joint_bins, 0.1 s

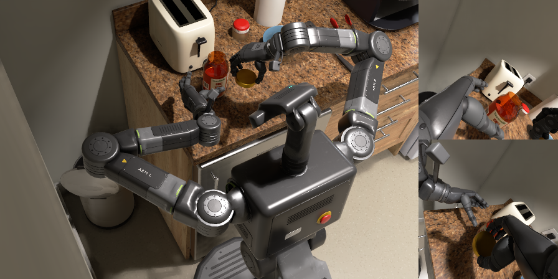R joints 114 46 -68 122 -87 83 -137, 397 -92 1104, 3 3 -100, 79 61 4, 59, tips 15 11 124, 22 85 125, 4 85 125, -12 78 122, -27 80 109. L joints 103 38 -95 140 -164 84 -7, 466 14 1058, 55 -78 -30, -82 -57 0, 96, tips 15 12 123, 21 -105 124, 4 -106 125, -13 -107 122, -28 -105 102. Torso joints 221. Camera -423 543 2217, 49 -31 -82, -48 -88 5

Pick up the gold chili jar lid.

126 120 125 112 124 126 119 118 128 128 128 128 128 128 128 128 128 128 128 128 128 128 128 127 128 127 128 127 128 128 255 128 128 128 128 128 128 128 128 128 128 128 128 128 128 128 129
